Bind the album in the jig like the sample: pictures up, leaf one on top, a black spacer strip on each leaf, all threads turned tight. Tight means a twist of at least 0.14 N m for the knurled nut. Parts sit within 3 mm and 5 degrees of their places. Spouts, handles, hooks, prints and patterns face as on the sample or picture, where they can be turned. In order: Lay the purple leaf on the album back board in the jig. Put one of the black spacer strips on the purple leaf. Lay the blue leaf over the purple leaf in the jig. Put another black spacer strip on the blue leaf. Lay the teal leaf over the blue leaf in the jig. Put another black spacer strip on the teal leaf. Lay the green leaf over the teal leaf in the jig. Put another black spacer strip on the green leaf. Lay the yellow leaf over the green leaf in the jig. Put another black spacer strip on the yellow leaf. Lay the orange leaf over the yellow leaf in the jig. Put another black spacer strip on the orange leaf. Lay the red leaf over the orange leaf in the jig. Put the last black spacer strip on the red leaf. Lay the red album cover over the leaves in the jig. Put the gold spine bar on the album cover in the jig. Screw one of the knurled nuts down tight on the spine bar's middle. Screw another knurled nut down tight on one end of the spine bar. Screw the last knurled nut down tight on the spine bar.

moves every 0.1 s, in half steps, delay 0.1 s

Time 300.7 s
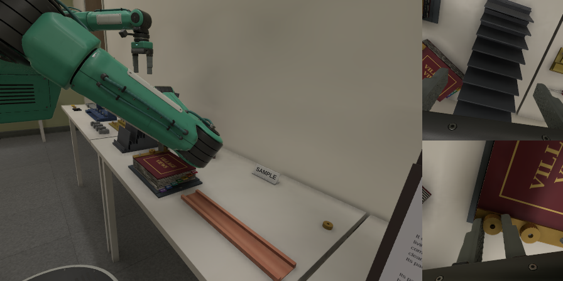C518 R456584465499600501444500417023e493550382 L421513516499600500429499570110e332461536

hold
R497500495500502500500
hold
hold
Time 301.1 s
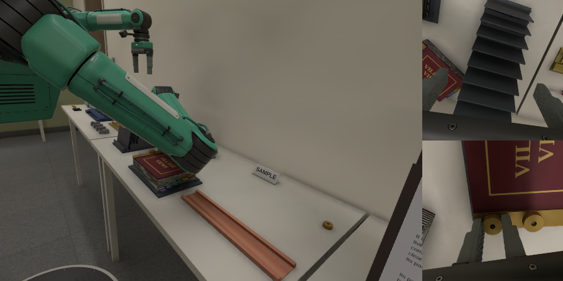C518 R456584465499600501431500428023e493551381 L421513516499600500429499570110e332461536

R499498498500500500500
hold
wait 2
R498498496500500500510
R498498496500500500506
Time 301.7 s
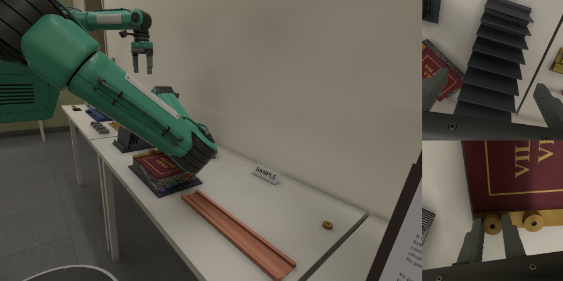C518 R456584465499600501431500428023e493551382 L421513516499600500429499570110e332461536

hold
hold
R501498497500494500500
R501500497500458500500
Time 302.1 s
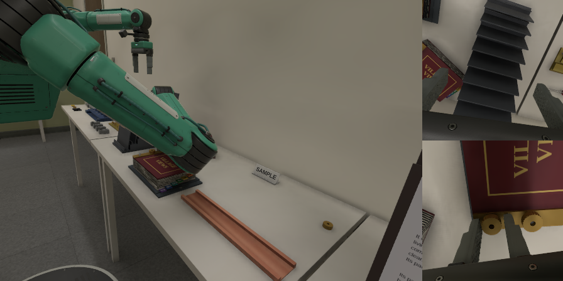C518 R456584465499600501431500428029e493551382 L421513516499600500429499570110e332461536

R499500498500418500500
R499498498500400500500
R499498498500396500500
R501498497500396500500
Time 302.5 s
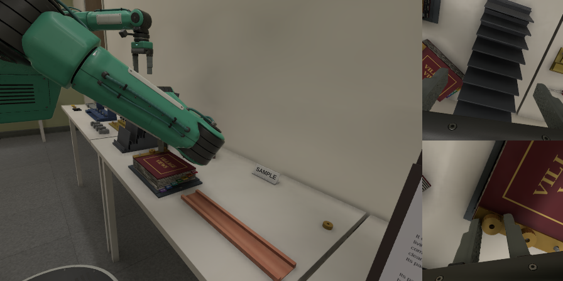C518 R455585465499600500484500401029e497546382 L421513516499600500429499570110e332461536

R499498498500396500500
R499498498500396500500
R499498498500398500500
R501498497500398500500
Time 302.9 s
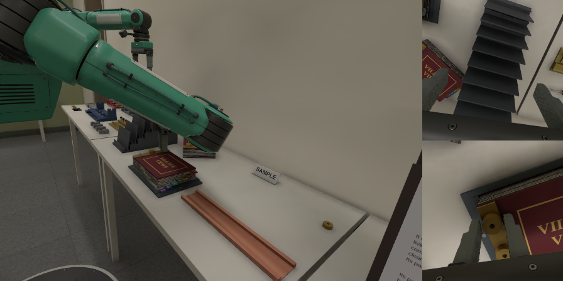C518 R456585465500600500558500419029e501538384 L421513516499600500429499570110e332461536

R499498498501396502500
R499498498501396502500
R499498498500396500500
R499498498500396500500
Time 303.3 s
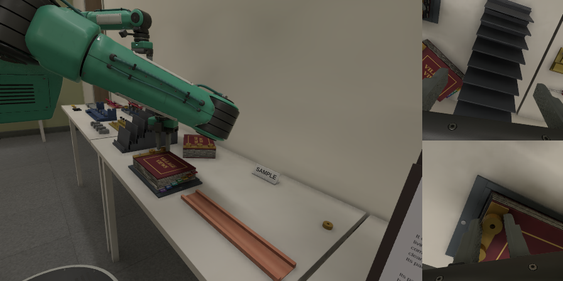C518 R456585465499600500599501484029e505531385 L421513516499600500429499570110e332461536

R499498498500396500500
R499498498500396500500
R499498498500396500500
R499498498500396500500
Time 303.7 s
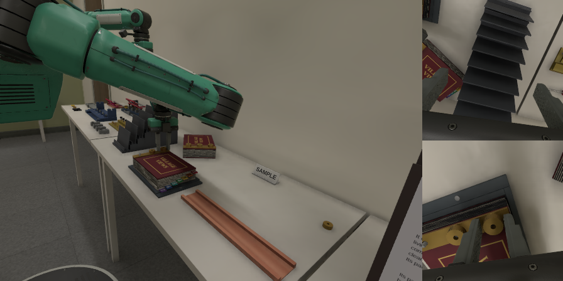C518 R455585465499600500581500558029e507524387 L421513516499600500429499570110e332461536

R499496498500396500500
R499498498500396500500
R499498498500396500500
R499498498500396500500
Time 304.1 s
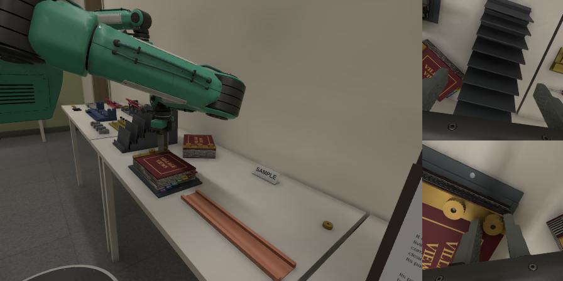C518 R456585465500600500516500599029e509518389 L421513516499600500429499570110e332461536

R499498498500396500500
R501498497500396500500
R499498498500396500500
R499498498500396500500
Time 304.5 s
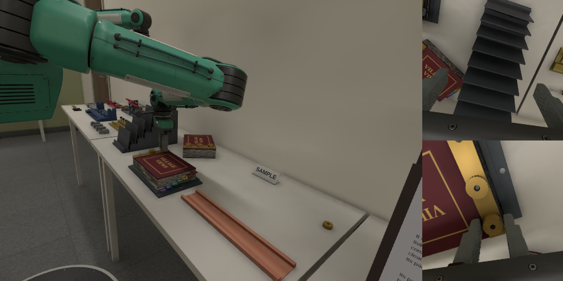C518 R456585465499600500442499581029e510513390 L421513516499600500429499570110e332461536

R499498498500396500500
R501498497500396500500
R499498498500402500500
R499498498500436500500
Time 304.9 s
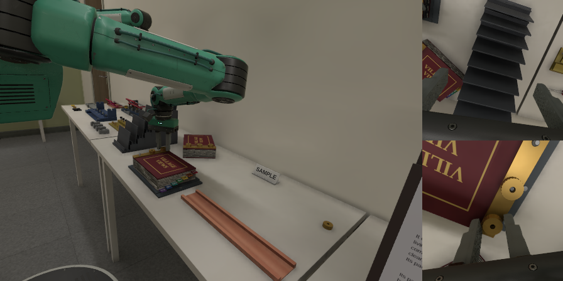C518 R456585465499600500400499508029e510507392 L421513516499600500429499570110e332461536

R499498498500476500500
hold
R499498498500500500471
hold
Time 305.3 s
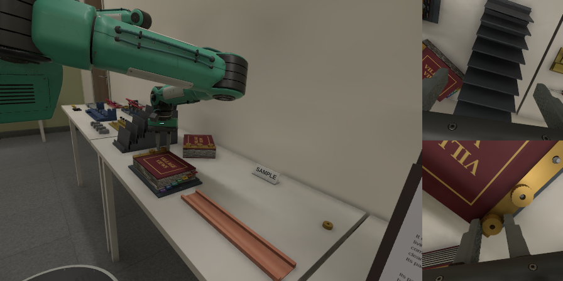C518 R456585465499600500400499497029e510507392 L421513516499600500429499570110e332461536

hold
hold
R499498498500506500500
R499498498500540500500
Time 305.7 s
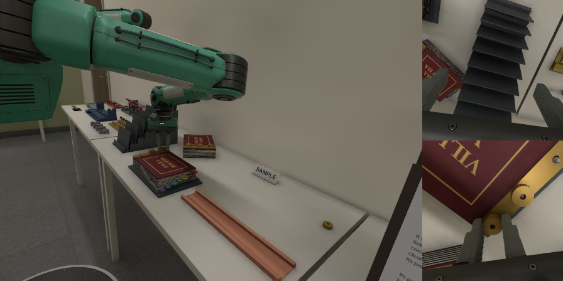C518 R456584465499600500400499498023e510507392 L421513516499600500429499570110e332461536

R499498498500580500500
R499498498500600500500
R498498496500604500500
R498498496500602500500
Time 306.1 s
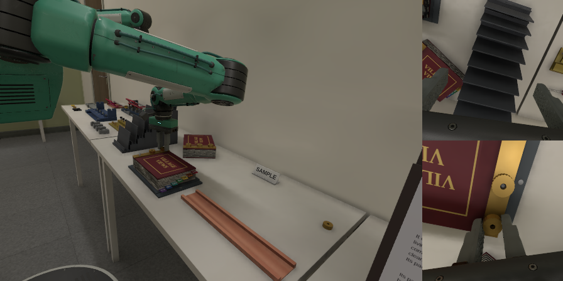C518 R456585465499600500416499554023e510510391 L421513516499600500429499570110e332461536

R499498498500602500500
R499498498500604500500
R499498498500606500500
R498498496500604500500
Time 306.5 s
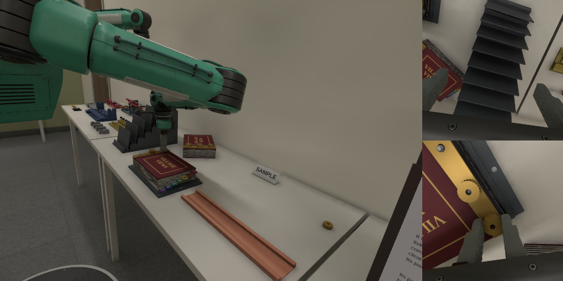C518 R456585465499600500478500598023e509515390 L421513516499600500429499570110e332461536

R498498496500604500500
R498498496500604500500
R498498496500604500500
R498498496501604502500
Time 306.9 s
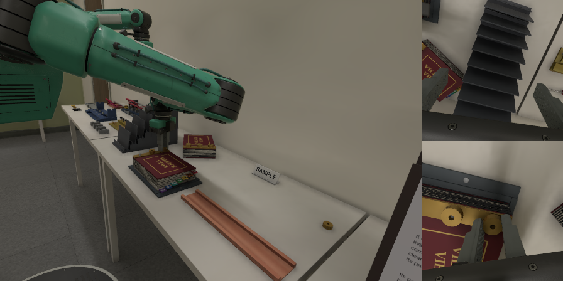C518 R456585465500600500553500585023e508520388 L421513516499600500429499570110e332461536

R498498496501604502500
R498498496500604500500e493522494
R498498496500604500500
R498498496500604500500
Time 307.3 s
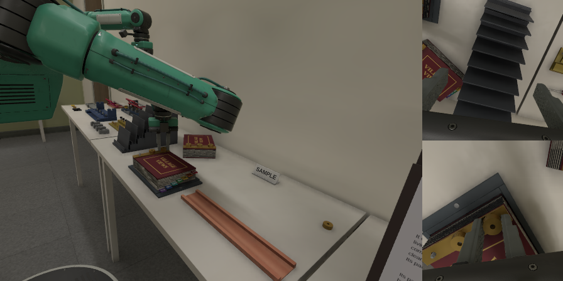C518 R456585465499600500598500522023e506526386 L421513516499600500429499570110e332461536

R498500496500604500500
R498500496500604500500
R498500496500604500500
R498500496500602500500
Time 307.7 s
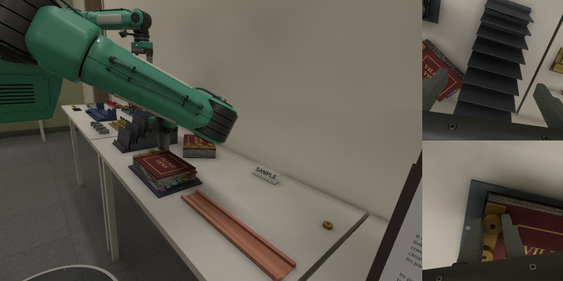C518 R456585465500600500584501446023e504533385 L421513516499600500429499570110e332461536

R498500496500602500500
R498500496500604500500
R498500496500604500500
R498500496500604500500
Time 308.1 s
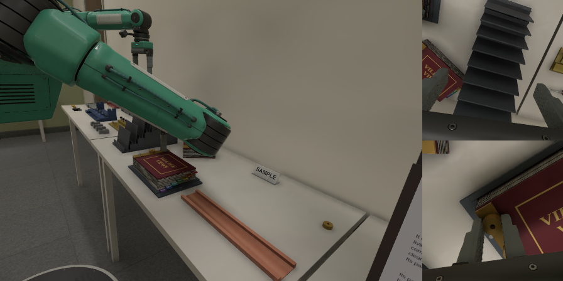C518 R456585465499600500522500403023e500540383 L421513516499600500429499570110e332461536

R498500496500604500500
R498500496500604500500
R497500495500600500500
R497500495500564500500
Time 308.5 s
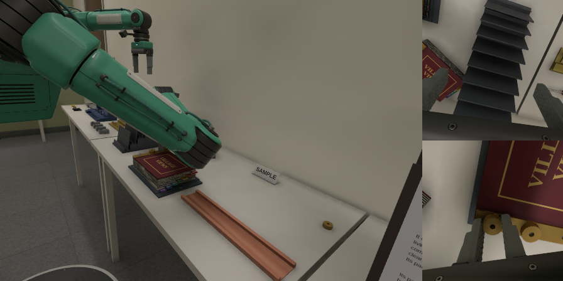C518 R456585465499600500447500415023e495548382 L421513516499600500429499570110e332461536

R497500495500524500500
hold
hold
R499498498500500500500
hold
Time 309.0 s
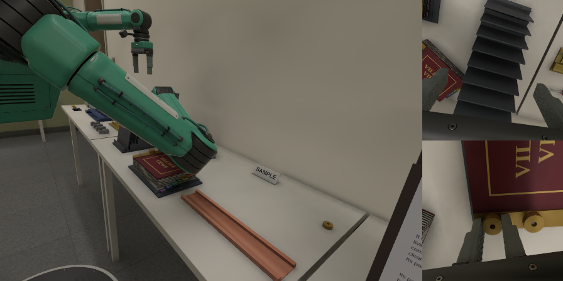C518 R456585465499600500431500427023e492551382 L421513516499600500429499570110e332461536

hold
hold
R498498496500500500510
R498498496500500500506
R501498497500498500500
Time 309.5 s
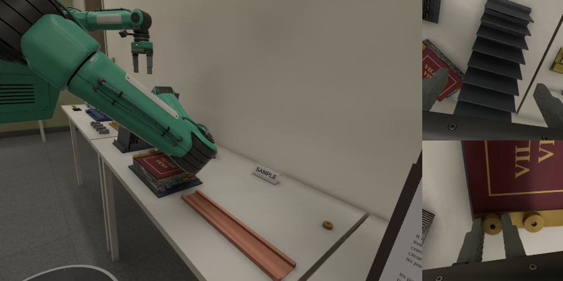C518 R456585465499600500431500428031e492551382 L421513516499600500429499570110e332461536

R501498497500466500500
R498500496500424500500
R499500498500402500500
R499498498500398500500
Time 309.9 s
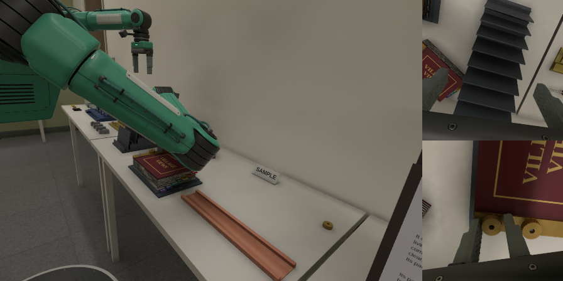C518 R456585465499600500453500411029e495548382 L421513516499600500429499570110e332461536

R499498498501398502500
R499498498501396502500
R499498498500396500500
R499498498500396500500
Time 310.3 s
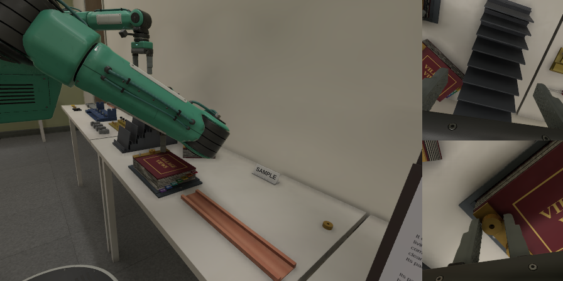C518 R456585465499600500529500404029e500540383 L421513516499600500429499570110e332461536

R501498497500396500500
R501498497501396502500
R499496498501398502500
R499496498500398500500
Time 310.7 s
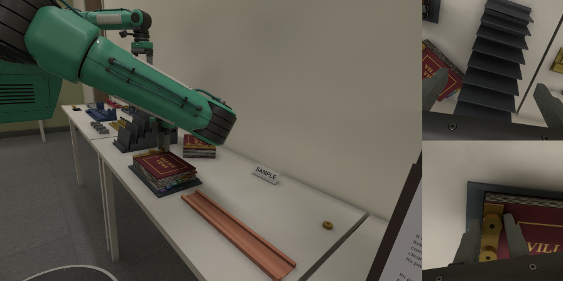C518 R456585465499600500588501453029e504533385 L421513516499600500429499570110e332461536

R499498498502396499500
R499498498500396500500
R499498498500396500500
R499498498500396500500
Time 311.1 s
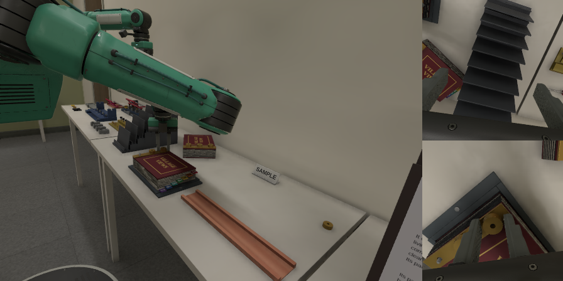C518 R456585465500600500596500529029e506526386 L421513516499600500429499570110e332461536

R499498498500396500500
R499498498500396500500
R499498498500396500500
R499498498500396500500
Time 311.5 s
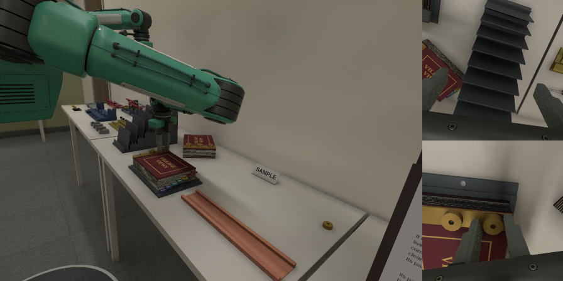C518 R456585465500600500547500588029e508520388 L421513516499600500429499570110e332461536

R499498498500396500500
R499498498500396500500
R499498498500396500500
R499498498500396500500
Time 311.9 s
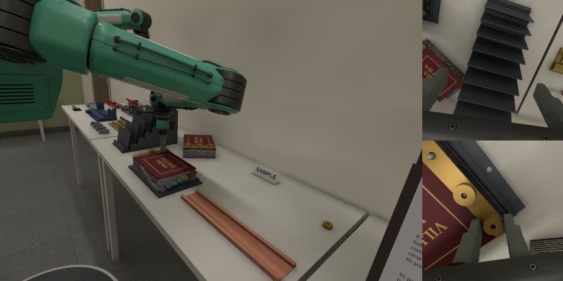C518 R456585465500600501471499596029e509515390 L421513516499600500429499570110e332461536

R499498498498396501500
R499498498500396500500
R499498498500396500500
R499498498500396500500
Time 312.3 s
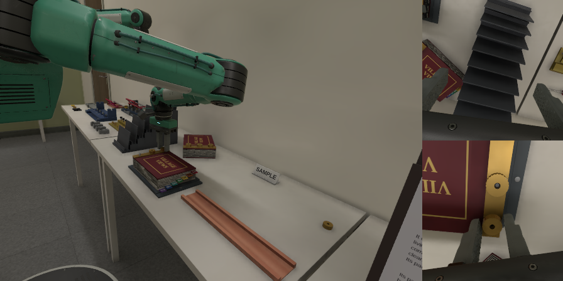C518 R456585465499600500412499547029e510510391 L421513516499600500429499570110e332461536

R501498497500428500500
R501498497500470500500
hold
R499498498500500500471
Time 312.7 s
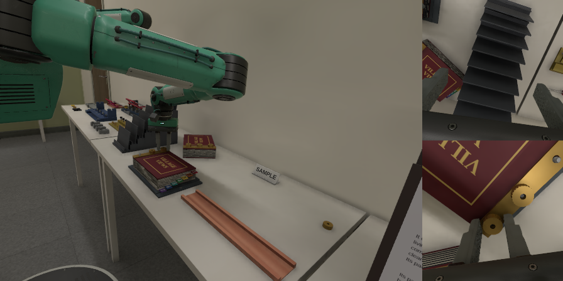C518 R456585465499600500400499497029e510507392 L421513516499600500429499570110e332461536

R499498498
hold
hold
R499498498500502500500
R499498498500534500500
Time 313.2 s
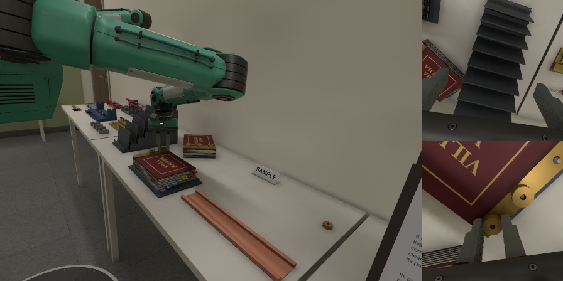C518 R456585465499600500400499497023e510507392 L421513516499600500429499570110e332461536

R499498498500578500500
R499498498500602500500
R499498498500608500500
R499498498500610500500
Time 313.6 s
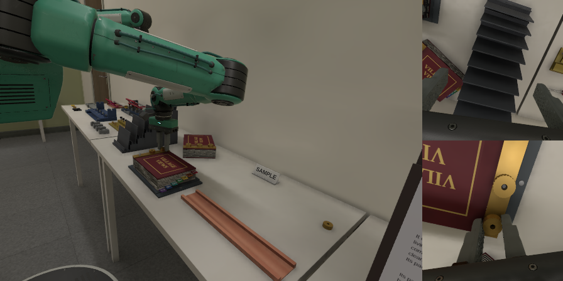C518 R456585465499600500415499553023e510510391 L421513516499600500429499570110e332461536

R499498498500608500500
R499498498500610500500
R498498496500610500500
R498498496500610500500
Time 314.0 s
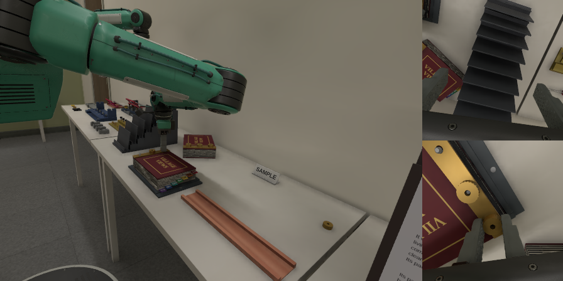C518 R456585465499600500481499598023e509515389 L421513516499600500429499570110e332461536

R498498496500610500500
R500498496500610500500
R500500496500610500500
R500500496500610500500
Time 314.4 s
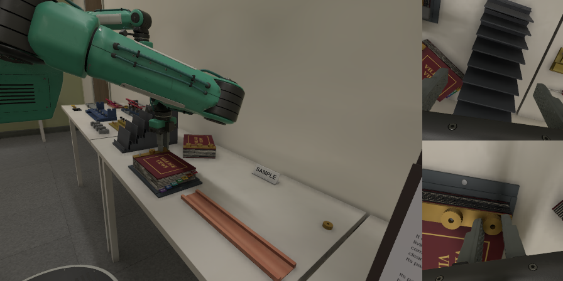C518 R456585465499600501560500580023e508521388 L421513516499600500429499570110e332461536

R500500496500608500500
R498500496500610500500
R498500496500610500500e491524495
R498500496500610500500
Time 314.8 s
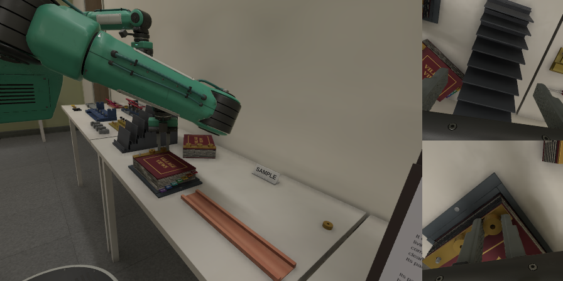C518 R456585465500600500599500511023e506528386 L421513516499600500429499570110e332461536

R498500496500608500500
R498500496500608500500
R498500496500610500500
R497500495500610500500
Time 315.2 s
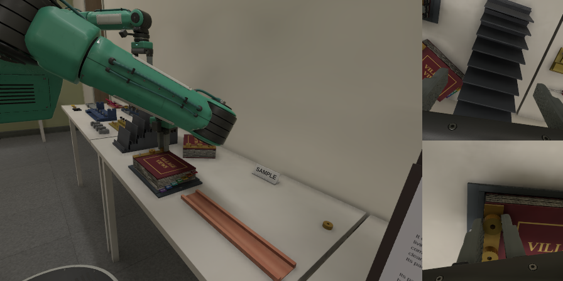C518 R456585465499600500575500434023e503534385 L421513516499600500429499570110e332461536

R497500495500610500500
R497500495500612500500
R498500496500610500500
R500500496500578500500
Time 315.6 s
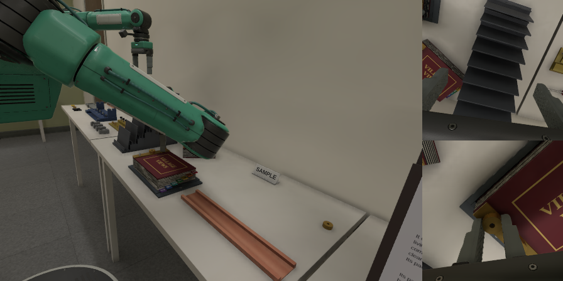C518 R455585465499600500502500400022e499542383 L421513516500600500429499570110e332461536

R500500496500532500500
R502500495
hold
R501498497500500500500
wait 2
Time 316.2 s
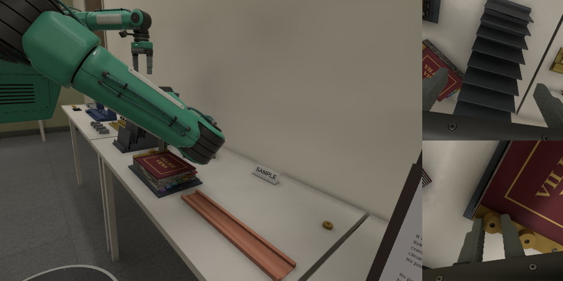C518 R455585465499600501480500402022e497545382 L421513516500600500429499570110e332461536

hold
hold
R499498498
hold
hold
hold
R501498497500500500510
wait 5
